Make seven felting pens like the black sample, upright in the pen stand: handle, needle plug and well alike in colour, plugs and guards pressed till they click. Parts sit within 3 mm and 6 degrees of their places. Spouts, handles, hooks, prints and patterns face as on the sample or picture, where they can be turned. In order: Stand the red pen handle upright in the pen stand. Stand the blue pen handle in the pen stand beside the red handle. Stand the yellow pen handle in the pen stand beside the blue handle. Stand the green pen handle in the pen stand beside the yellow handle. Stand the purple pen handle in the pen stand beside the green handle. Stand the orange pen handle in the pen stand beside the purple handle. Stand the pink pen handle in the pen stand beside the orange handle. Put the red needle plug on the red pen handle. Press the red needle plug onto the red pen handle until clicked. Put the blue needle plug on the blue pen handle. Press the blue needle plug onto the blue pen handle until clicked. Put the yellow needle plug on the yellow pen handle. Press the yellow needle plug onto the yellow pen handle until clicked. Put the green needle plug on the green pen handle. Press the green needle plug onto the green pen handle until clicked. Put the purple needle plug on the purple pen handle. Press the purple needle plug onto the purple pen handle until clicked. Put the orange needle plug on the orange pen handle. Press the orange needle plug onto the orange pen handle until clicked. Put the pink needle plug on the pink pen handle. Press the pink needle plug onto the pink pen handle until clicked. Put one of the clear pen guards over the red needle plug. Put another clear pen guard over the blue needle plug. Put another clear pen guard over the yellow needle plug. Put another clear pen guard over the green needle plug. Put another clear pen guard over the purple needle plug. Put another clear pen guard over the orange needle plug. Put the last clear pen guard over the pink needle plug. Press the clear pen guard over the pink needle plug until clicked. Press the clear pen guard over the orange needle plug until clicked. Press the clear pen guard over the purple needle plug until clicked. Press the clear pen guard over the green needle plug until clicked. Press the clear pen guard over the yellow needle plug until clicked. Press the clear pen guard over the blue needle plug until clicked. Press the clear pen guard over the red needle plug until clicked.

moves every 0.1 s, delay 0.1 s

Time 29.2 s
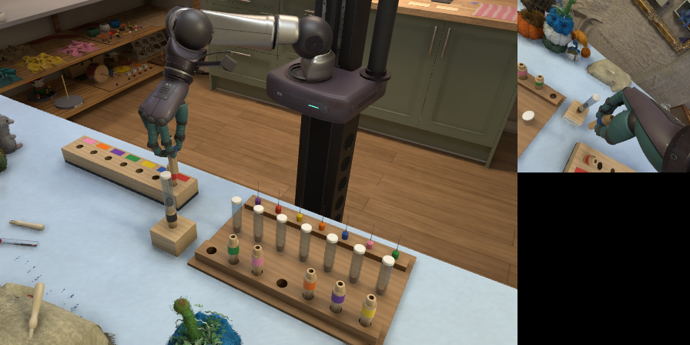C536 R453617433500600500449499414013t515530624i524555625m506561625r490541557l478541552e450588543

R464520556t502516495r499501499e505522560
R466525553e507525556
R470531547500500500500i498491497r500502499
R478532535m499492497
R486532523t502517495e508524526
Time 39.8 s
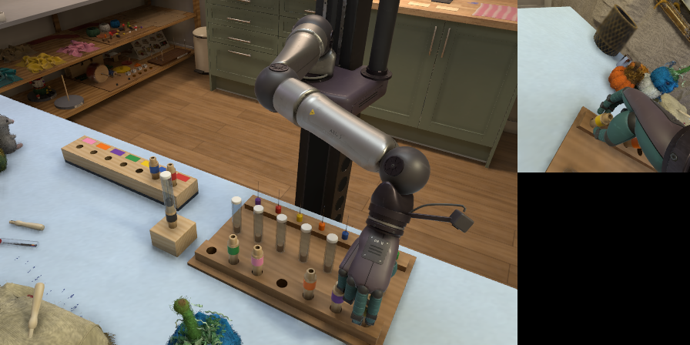C536 R546648357500600500449500414023t515526625i524563626m506565625r490540566l478539560e510595458

Rt500506500i500494500m500495500
Rt500501499i500498499m500495500
R500495501t500505499i499496499m500499500
R500491501t501512497i499494498m500497498r500500498l501500498
R500482502t502519495i498492498m499495497r500500497
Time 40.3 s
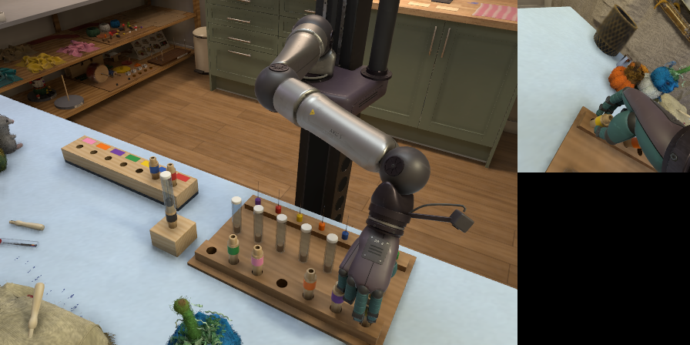C536 R546648357500600500449500414017t515528625i524559626m507561626r490540566l478539560e510594458

R499474502t502515496l501500497
R499465502r500500497l501500497
R497458504r500500497e500483501
R490452511i499492497m500494497r500500497l501500498
R480451519t502514496i499491497r500500497l500500498
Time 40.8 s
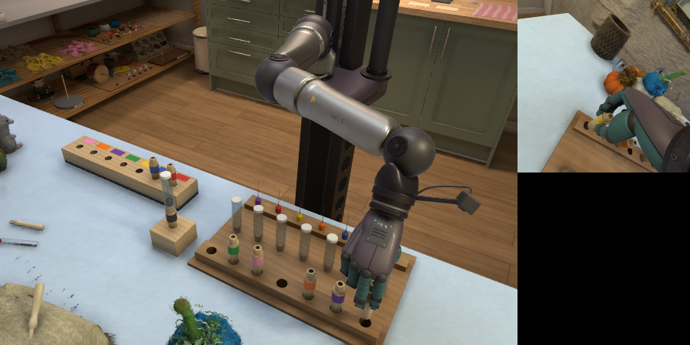C536 R546636358500600500449500414015t515531625i524559626m506561625r490540561l479539556e509588459

R467458530l500500498e460479520
R456469539t502515495i498492497r500501497l500500498e448486527
R450481546t502517495i498491497m500493497l500501498e441493534
R447490549t502518494m500492497e440497539
R446494550r499501499l500501499e442498544
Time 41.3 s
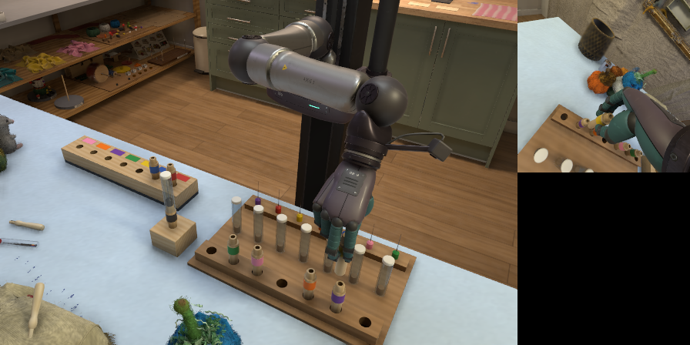C536 R533622369500600500449500414014t514531624i525558626m506561625r490541558l479539553e493582467

R446496550l500501499e446498547
R446496550i497490496r500501499e451500548
R446496550e455502550
R446497550e457503555
R446496550t503517495r499501499l500501499e461504557
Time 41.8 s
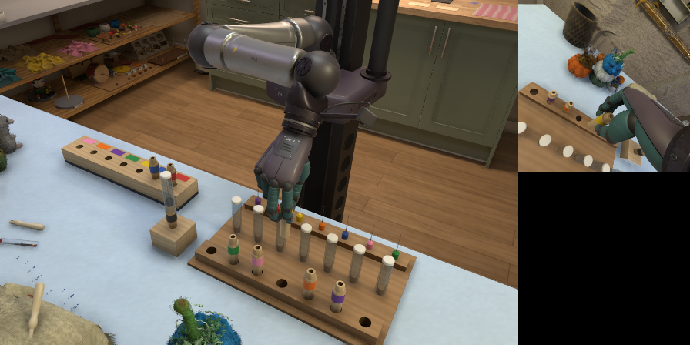C536 R508620391500600500449500414014t514531624i524558626m506562625r490542556l478541551e467582491

R446496550e465505559
R446496550500500501500e469505561
R446497549e474506560
R446497549e478507561
R446497549e482508562
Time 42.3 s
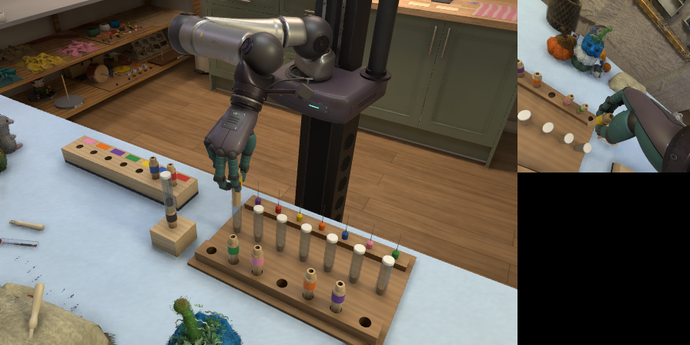C536 R486619411499600499449499414014t514531624i524558626m506562625r489542556l478542551e454584515

R446496550e486508563
R446496550e490510562
R446496549e494511560
R446497549e497514560
R446497549e501512556
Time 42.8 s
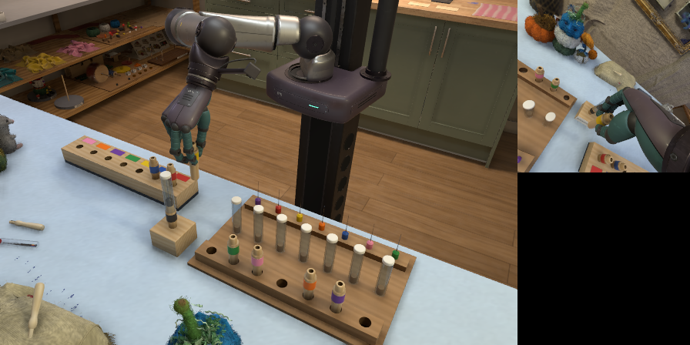C536 R463618431499600499449499414014t514531624i524558626m506562625r489542556l478542551e450588541

R447498549t504517494m500491496r500501500e503513555
R447500549e506513552
R447505548e508515549
R448512547e509520544
R453521543e511525539
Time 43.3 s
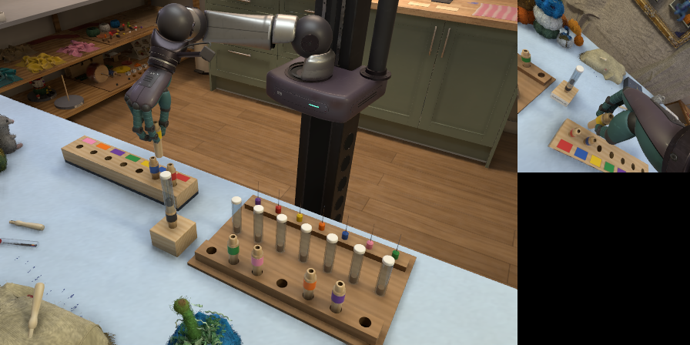C536 R440619450499600499449499414014t515531624i524558626m506561625r490543556l478542550e452594562

R459530538e511529534
R472535527
R484536517500500501500
R493528507
R499522503
